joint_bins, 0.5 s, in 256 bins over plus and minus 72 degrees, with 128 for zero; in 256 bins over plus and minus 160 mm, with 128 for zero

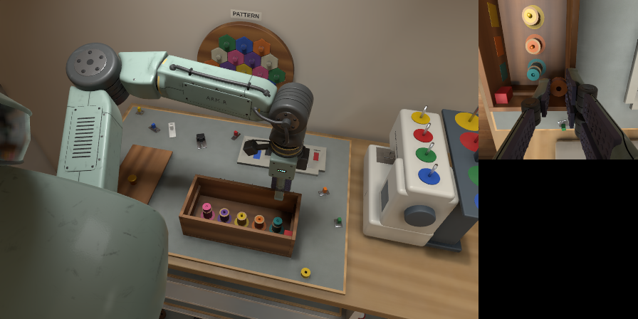R joints -24 109 84 118 -109 -86 -5, 558 -256 129, 2 0 -100, 100 0 2, 18. Torso joints 604. Base. Camera 70 -277 788, 64 15 -76, 23 -97 0

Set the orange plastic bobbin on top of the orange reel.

118 128 123 144 127 130 122 22 129 128 128 128
